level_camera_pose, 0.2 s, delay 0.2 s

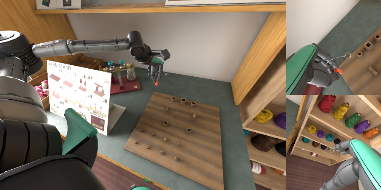R 483 74 -64, -1 100 0, 61 0 79, 96, tips 15 -12 123, 21 106 124, 4 106 125, -13 107 122, -28 104 102. L 47 325 460, 2 100 -3, -60 -1 -80, 2, tips 15 -36 124, 21 -56 126, 4 -51 124, -13 -48 122, -28 -51 110. Base. Head 37 38. Camera 509, -4 68 73, 100 6 0
R621518234499600500561500579096t500500500i500500500m500500500r500500500l500500500 L512581365502600497440499420002t500500500i500500500m500500500r500500500l500500500 B500500500 E500500

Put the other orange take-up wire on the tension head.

R621518234500600500561500579096 L497574386502600496421499439000t501494499i500506498
